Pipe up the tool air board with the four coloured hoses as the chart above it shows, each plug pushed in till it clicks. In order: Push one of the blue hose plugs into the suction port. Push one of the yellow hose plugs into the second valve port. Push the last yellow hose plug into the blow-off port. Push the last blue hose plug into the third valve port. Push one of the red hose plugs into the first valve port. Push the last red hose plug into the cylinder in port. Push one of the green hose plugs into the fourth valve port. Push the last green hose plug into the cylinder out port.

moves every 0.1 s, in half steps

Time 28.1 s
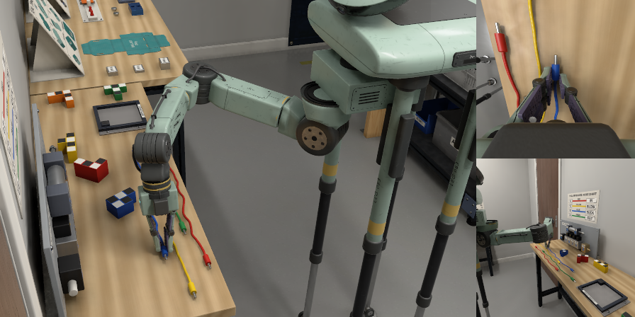C535 R460735504506598481404501473013e476681603

R494436499497526492500e506470501
R491450495497534490500e506472501
R489464491494536489500e504482499
R486468488494538489500e502488498
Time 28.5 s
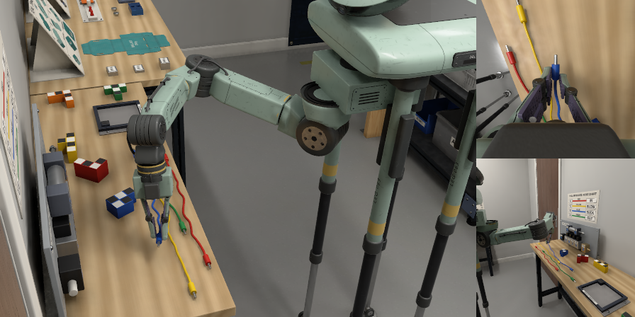C535 R458726503508597477400507496013e477676603

R486472486495538491500e501486496
R483476480495538491500e499488490
R481480478495538491500e499488490
R481484476492538489500e496494488
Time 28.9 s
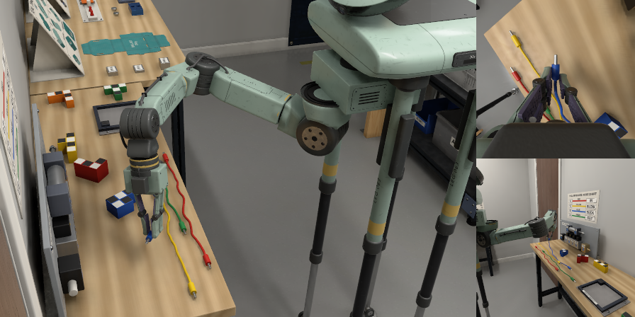C535 R454721499508596472404515523013e477674602

R480488474493536491500e496494488
R480492472495536491500e496494486
R480494470495536491500e496494484
R478498473495538491500e496496486
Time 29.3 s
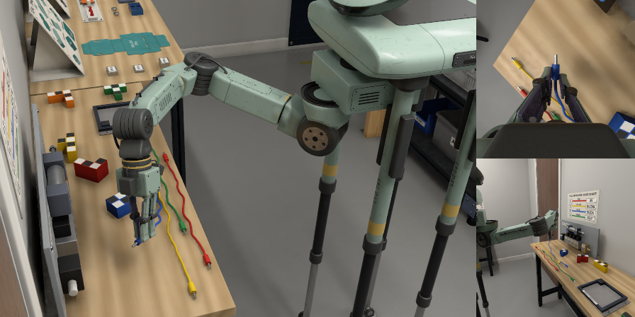C535 R451719494507594467413522543013e476672599

R478498473492538489500e496494486
R480500472493536491500
R480500472495536491500
R480502470495538491500
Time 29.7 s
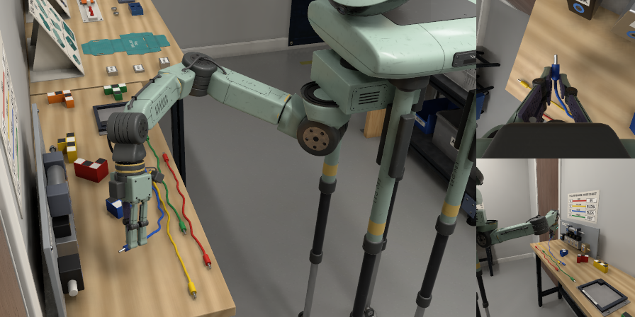C535 R446719488504592461429530564013e475672596

R480502470494538489500
R480502472495536491500
R480504472495538491500e498490484
R478510473493538491500e498490484
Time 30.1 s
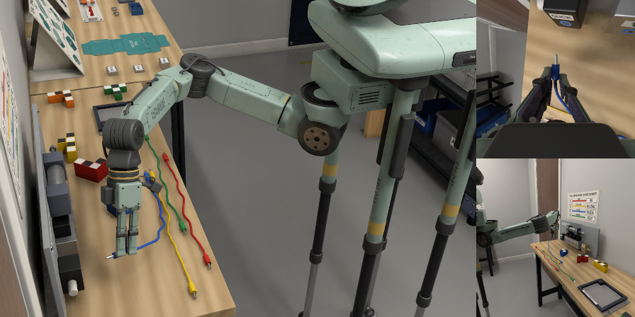C535 R442720481499590457454538581013e474671592

R476522475493536491500
R471530478495532493500
R463528479497520494500
R459518483
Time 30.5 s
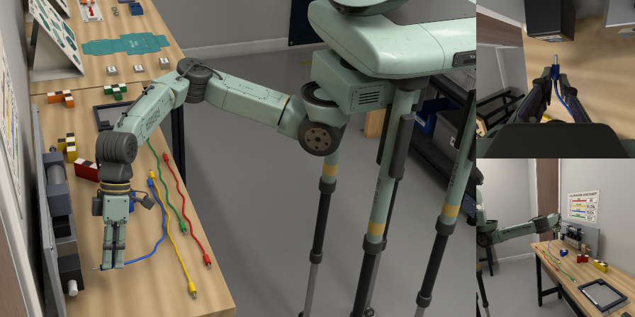C535 R435725477496589455472542586013e473672588

R472508490
hold
hold
hold
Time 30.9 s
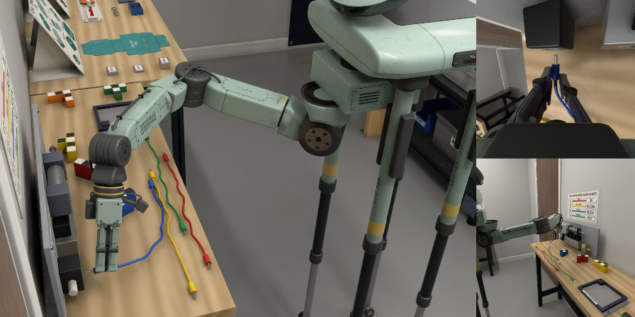C535 R432726476495589455472542586013e472674586

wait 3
R496500499500500498500
R491500495501498496500
R489500493
R487500494
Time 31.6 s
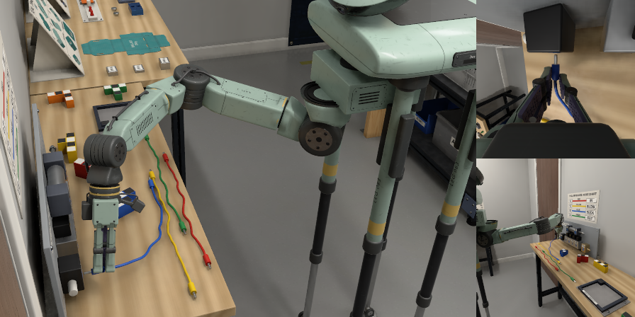C535 R431726475497589455472542586013e471675584

R483500496
R481500494e498498486
R481502494
R479500495
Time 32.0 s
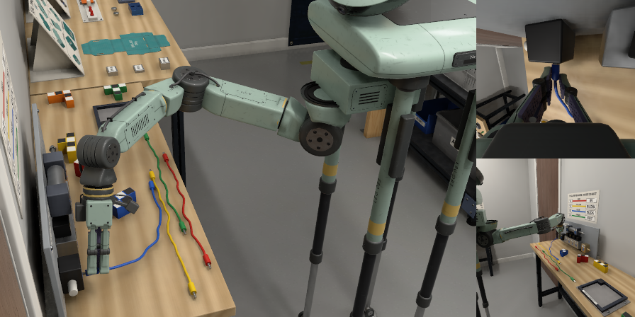C535 R428726474498590456472542586013e471675581

R481500494
R479500495
hold
R486500498
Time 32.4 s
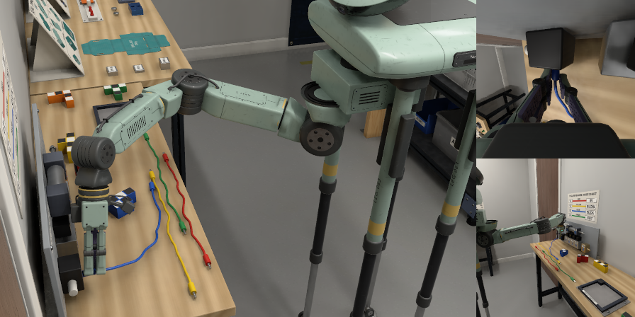C535 R427726473499590456471542586013e470676579

hold
hold
hold
R496500501498502502500
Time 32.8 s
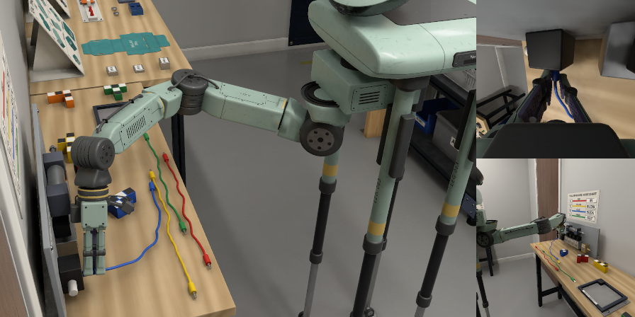C535 R426726473499590456472542586013e470676579

R502500502500500500500
hold
R502498502500500500500
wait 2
R500500500
hold
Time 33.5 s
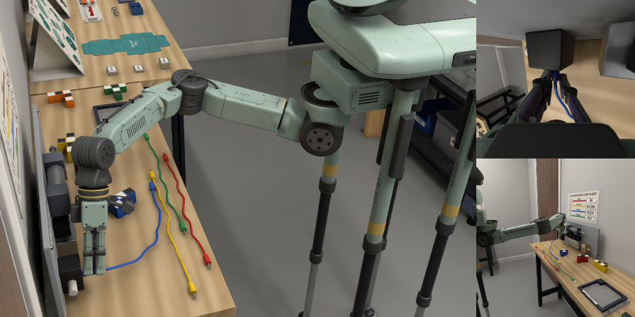C535 R426726473499590456471542586013e470676579

hold
hold
R500500500500500500514
R500500500500500500511
hold
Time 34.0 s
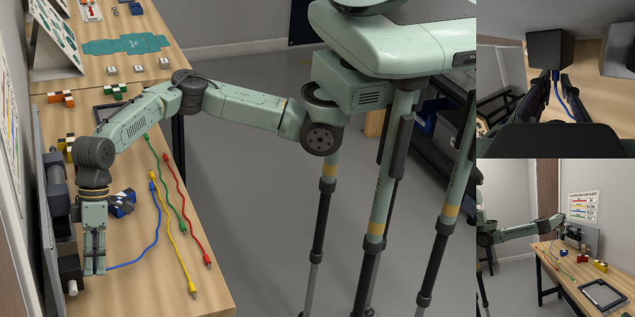C535 R426726473499590456471542586022e470676579

hold
R505488505500498500500
R517460520500494502500
R528440529501488504500
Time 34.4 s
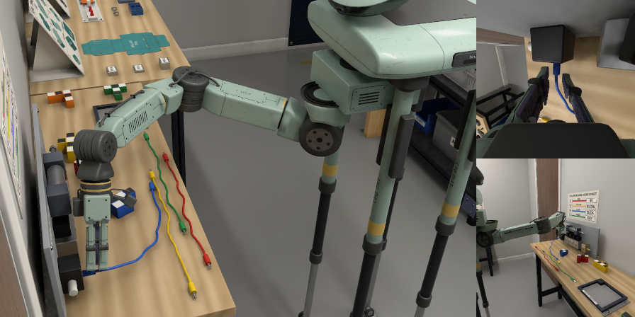C535 R429721476499590456469542585024e471675581

R535444522503476508500
R538460511505466509503e507478507
R541476505506460511503e504484501
R543484504506460511503e504488503
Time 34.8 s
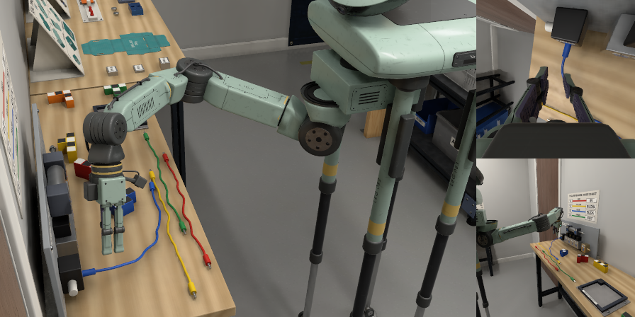C535 R437714478503591459446536576027e473670584

R545490502506460511500
R542492500505462509500
R546496500506460511500
R546500500506460511500
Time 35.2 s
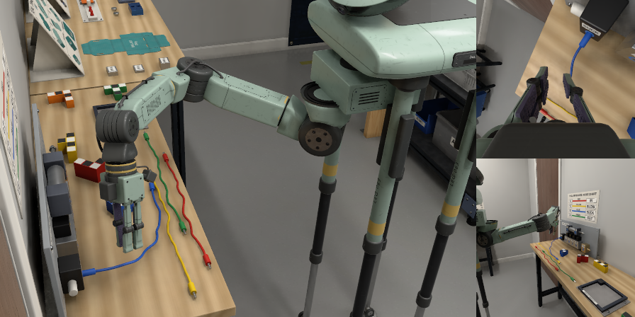C535 R446712478506593464424528559027e473670585

R546500500506460511500e502494500
R544500500505462509500
R544500500506462511500
R546500500504460512500
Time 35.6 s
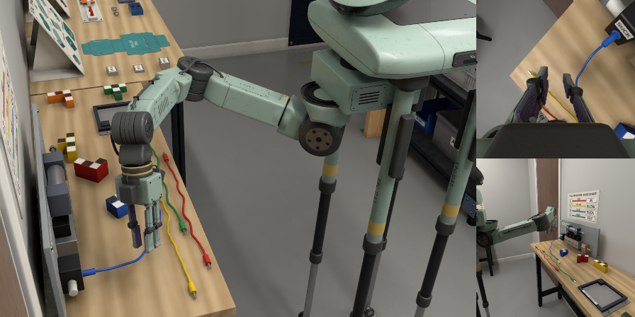C535 R454712478508594468411521540027e473669584

R546500500506460511500
R546500500505462509500e501492494
R544500500505462509500
R547502502506460511500
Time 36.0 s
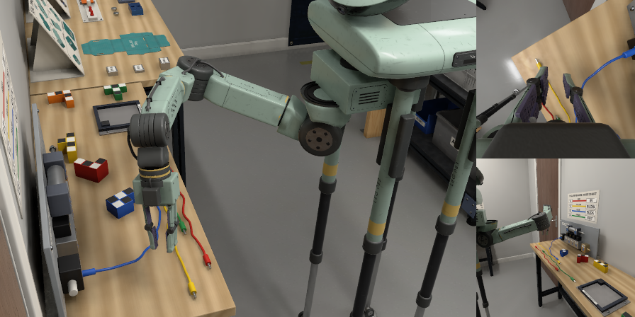C535 R463712479508596474402512514027e473668583

R546506500504462512500
R544510498504462512500
R544516500506462511500e498498488
R540526501505464509500e499500490
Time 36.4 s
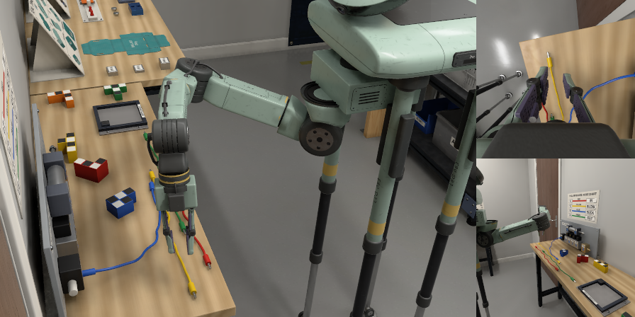C535 R474715479506598479401502483027e473668581

R532542500503472508500
R522546499503482504500
R512530500502492502500
hold
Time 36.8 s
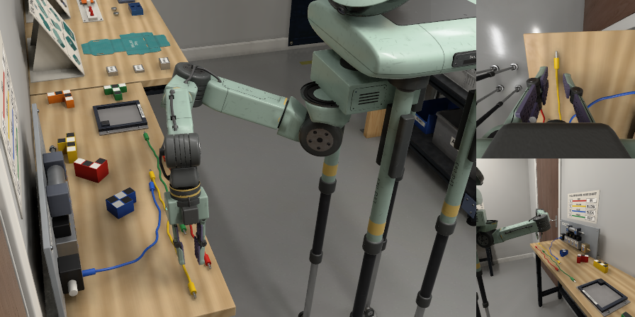C535 R478722479505598482404500472027e472671580

hold
hold
hold
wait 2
R497528494500498500500
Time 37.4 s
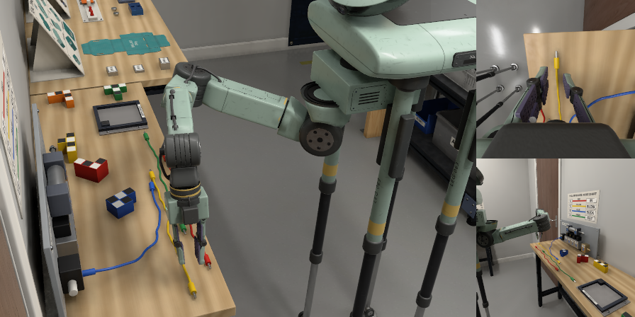C535 R478722479505598482404500472027e472671580

R497558490500496500500e493524493
R499572490500496500500
R499562492
R501550494498498500500
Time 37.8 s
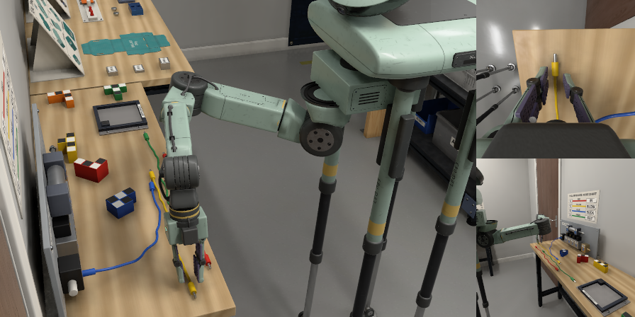C535 R477734477506598482405500470027e470677578

R501538496
R500520498
R500506500
hold
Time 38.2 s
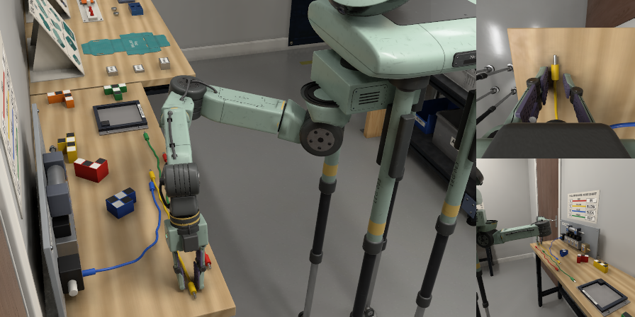C535 R478739476506598481405500469027e470680578

R500504500500500500473
hold
hold
R498504500
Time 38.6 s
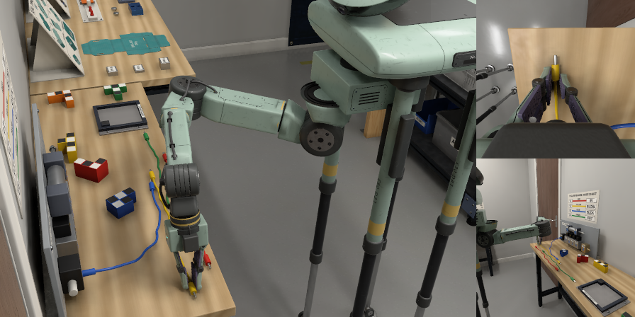C535 R478739476506598481405500469014e470680578

hold
hold
hold
hold
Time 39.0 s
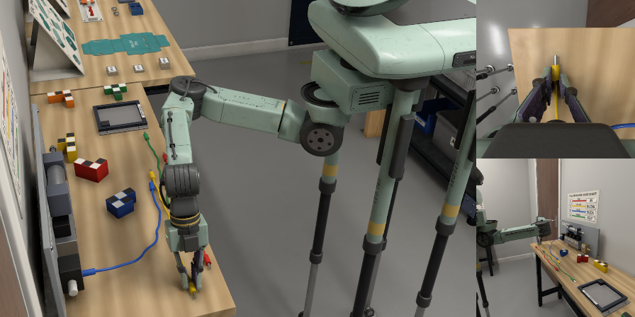C535 R478739476506598481405500469013e470680578

R498464502500504498500e505478505
R497424504497508494500e508466513
R497404506494518489500e509468521
R495416509492526483500e508482527
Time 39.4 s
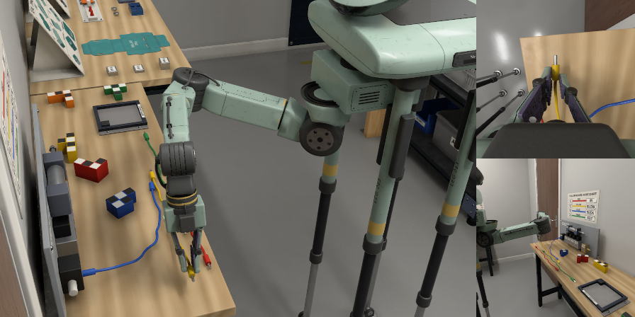C535 R477724477510597478403505478013e471675580

R489428512489532479500e509488535
R482434517489534477500e509494539
R473440524489534477500e510500543
R464452529489534479500e510506545
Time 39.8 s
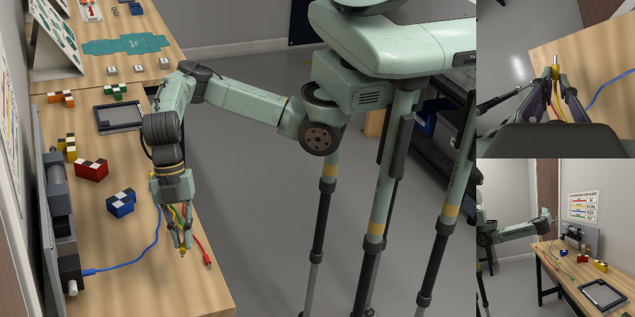C535 R474713481517593468401517498013e473673588

R454464534489534479500e511514549
R448474537489532479500e510520547
R445488540491532479500e513522549
R443496542491534479500e512526547
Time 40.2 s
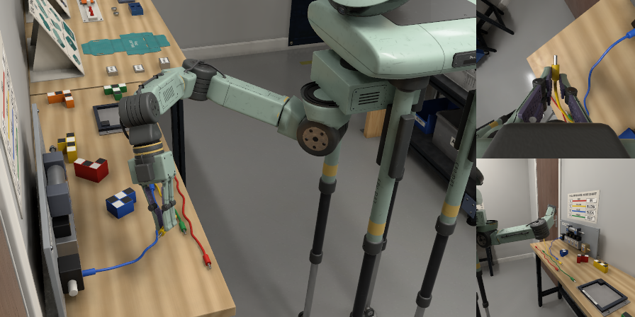C535 R462707489522587456409534522013e475677598

R443500542489534479500e514524547
R443500542489532479500
R443502542489532479500
R443502542489534481500
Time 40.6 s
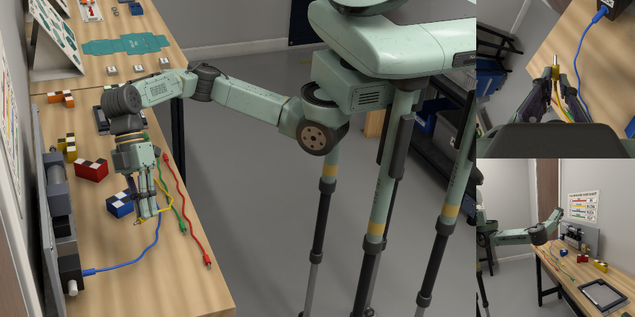C535 R450707498522580444422549539013e478683607

R443502542489534481500
R445502542491534479500e517522534
R443502540489534479500e516516530
R445504540489532479500e516516528
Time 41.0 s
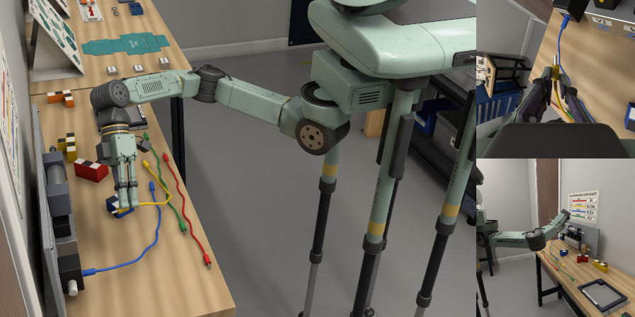C535 R439707506518572433441563551013e481687614

R443508540489534479500
R447514539491534479500
R454530532491534481500
R459546526489534481500
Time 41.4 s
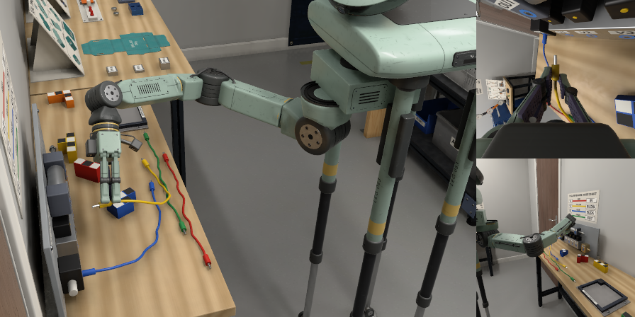C535 R428712514511565425465574558013e484693620

R471570512490530483500e515548520
R478584501492524485500e512548513
R471568494495514491500e499534496
R464542489e487520480
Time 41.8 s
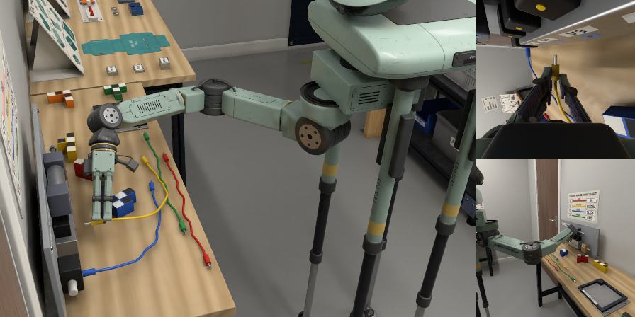C535 R422726514506560420481579558013e486702622

R475516491
R489504495
hold
hold
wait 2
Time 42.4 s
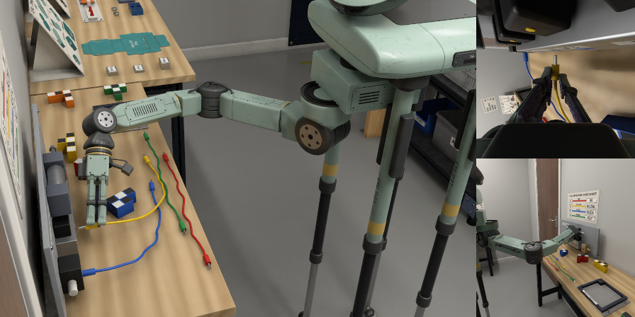C535 R420727513506560420480579558013e484703619

hold
R498498500500502500500
R494498499
R490498497
R487500494500500498500
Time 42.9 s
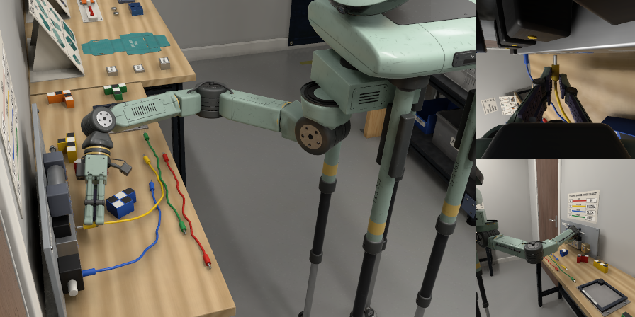C535 R419727512505560420481579558013e484703619

R485500494
R483500494
R481500494
R479500495
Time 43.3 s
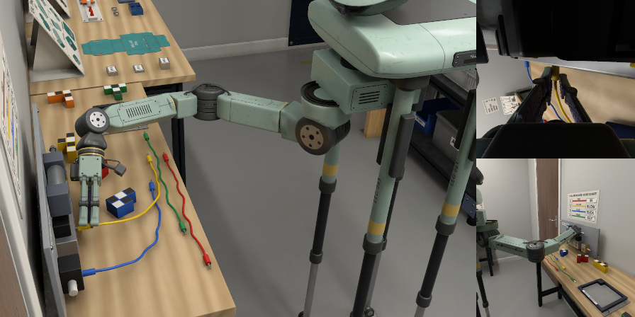C535 R415727511507560420481579558013e482703616

R481500494500502502500
R481500494
R483500496
R488500498
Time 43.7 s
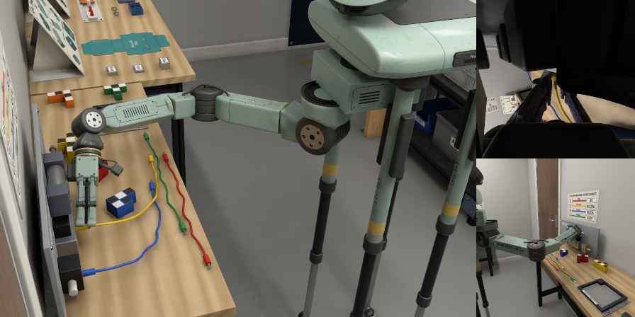C535 R414727511507560421481579558013e481703614

hold
hold
hold
R496500501500502500500
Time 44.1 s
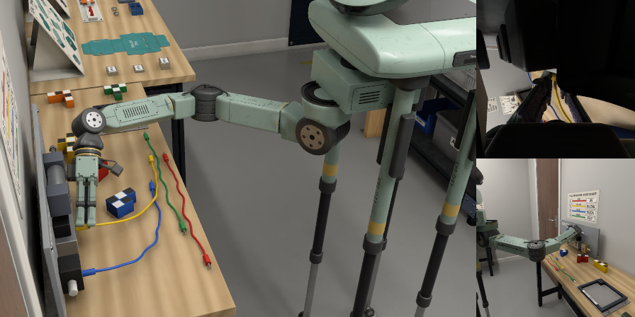C535 R414727511507560421481579558013e481703614

R502500502
R504498501
hold
hold
R500500500500500500500
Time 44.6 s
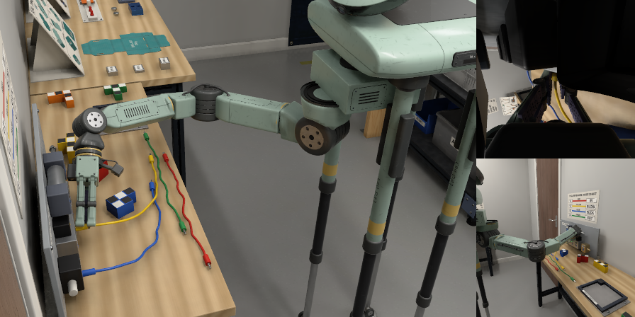C535 R414727511506560421481579559012e481703614

hold
hold
hold
R500500500500500500514
R502500500500500500511
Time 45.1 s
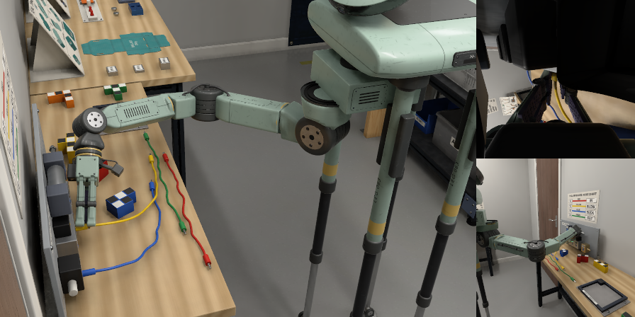C535 R414727511506560421481579559013e481703614

hold
hold
R500498502
R509480519502500498500
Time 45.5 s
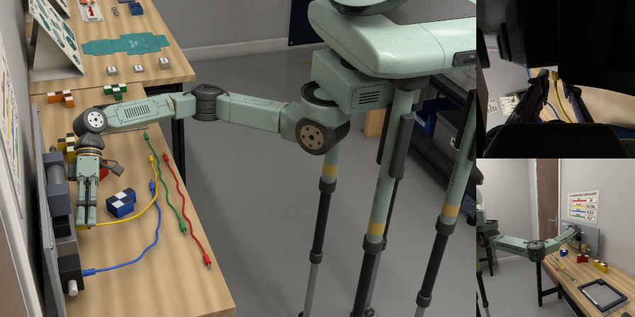C535 R414727511506560421481579559024e481703614

R517456540502504498500
R529442549508514497500
R536442546513524492503
R538456543519528489500e541424551
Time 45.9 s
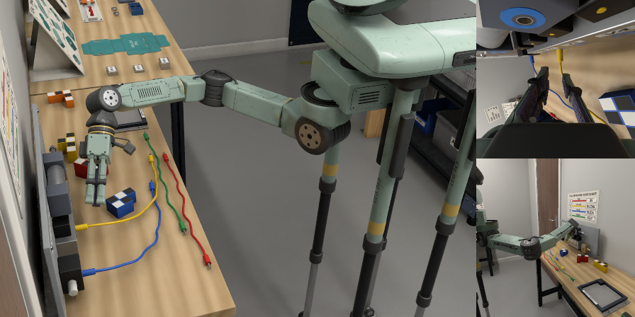C535 R421715520499566424492575565026e487696623

R532474546518530487500e542424545
R527488551518530487500
R523494553518532487500
R522496556518532487500
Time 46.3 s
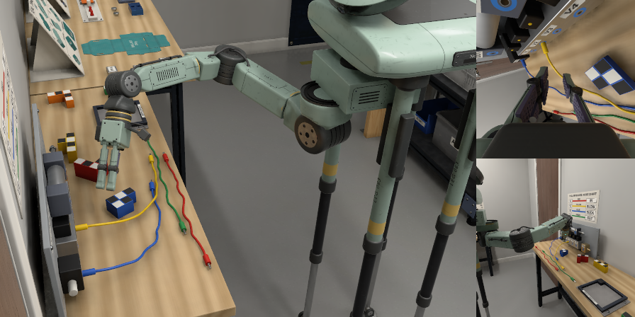C535 R425713530490574434511567574027e496681632

R521496554518530487500
R521498554520530487500
R521498554520532487500e540432509
R521498554518532487500e539434505
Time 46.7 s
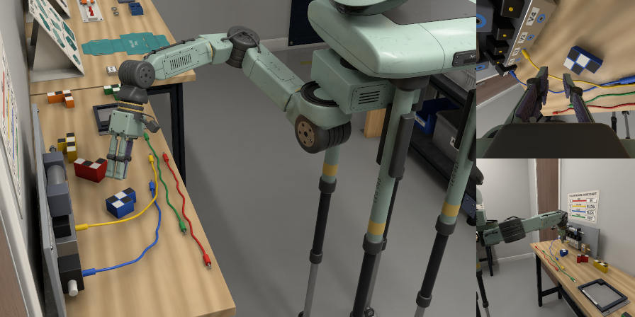C535 R430712542483585450537553577027e504669636

R521498554518530487500e533452504
R521498554520530487500e525472505
R519498552518532487500e517486506
R519498552518532487500e511496507
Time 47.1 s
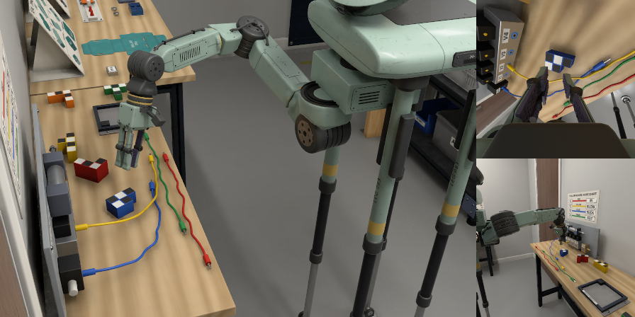C535 R435712553481592466558539572027e510662637

R519498552520530487500e505506507
R519500552520530487500e503508506
R519500552520532487500e503506504
R519500554520532487500e498510502
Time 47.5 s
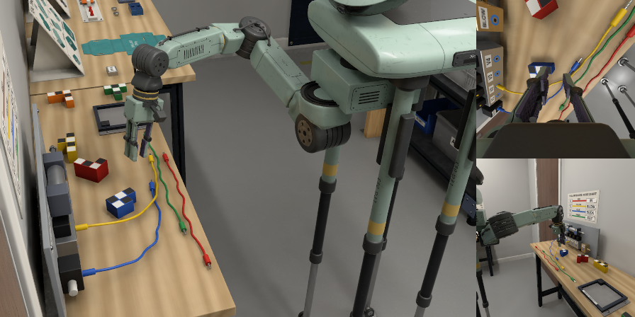C535 R439712564483597483576524561027e512663639

R519500554520532487500e498508502
R517500552518532487500e504488497
R517502552518532487500e503486496
R519510554520532487500e498500498
